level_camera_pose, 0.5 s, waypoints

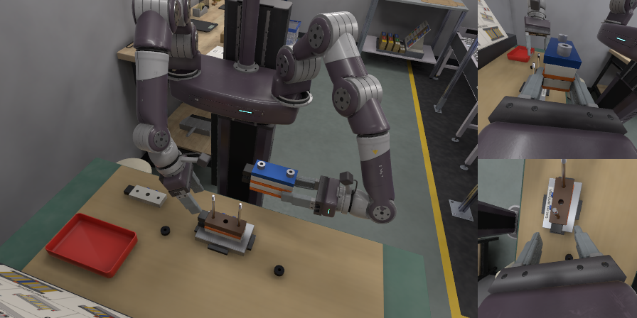R -77 635 545, 41 91 0, 1 0 -100, 63. L 164 583 547, -94 11 32, 32 0 95, 52. Base. Camera 784, 4 66 75, 100 -6 0
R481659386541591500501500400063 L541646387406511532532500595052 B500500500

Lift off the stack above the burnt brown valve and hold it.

R493656385554582482468499405063 L542645387406510532532500595042
